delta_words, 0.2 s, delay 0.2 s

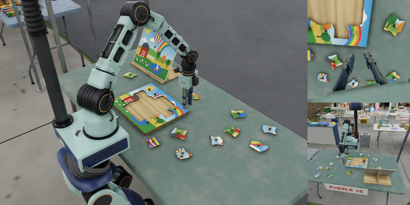R 145 927 1237, 2 100 -1, 56 0 83, 35. Base. Camera 1019, -2 59 80, 100 3 0

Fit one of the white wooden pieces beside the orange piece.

R right 95 near 72 tipnear 1 tipright 2 B500500500
